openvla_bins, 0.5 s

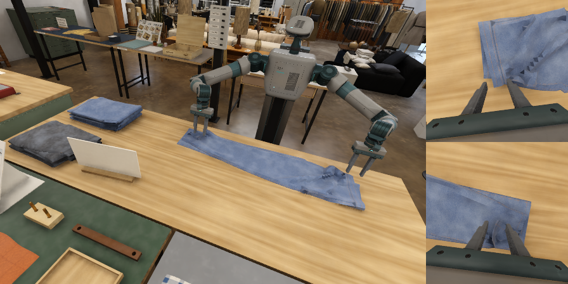R -81 -60 1269, -12 85 51, -94 -27 23, 50. L 752 159 1091, -12 85 51, -93 -27 23, 56. Base. Camera 1617, 8 -79 -61

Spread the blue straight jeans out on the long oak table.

126 147 146 138 131 125 100 122 148 142 138 131 125 112 128 128 128
